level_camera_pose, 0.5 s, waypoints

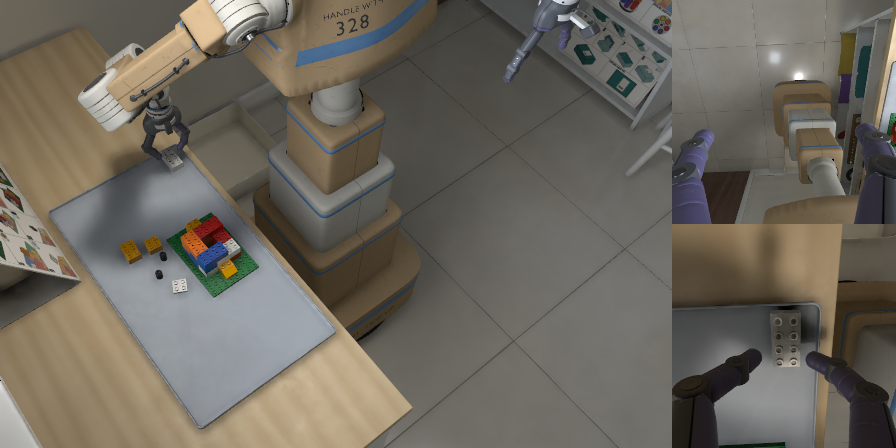R -331 1400 1108, 1 100 0, 83 -1 56, 40, tips 0 -29 146, 0 28 147. L 428 920 975, 0 100 0, -78 0 -62, 126, tips 0 75 146, 0 -74 147. Base. Camera 1458, 5 84 54, 100 -6 0
R417850527501600500583499556040t500500500i500500500 L607730494500600500422500438126t500500500i500500500 B500500500

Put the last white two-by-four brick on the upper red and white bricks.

R416852530500600500578500562040t500499500 L607730493
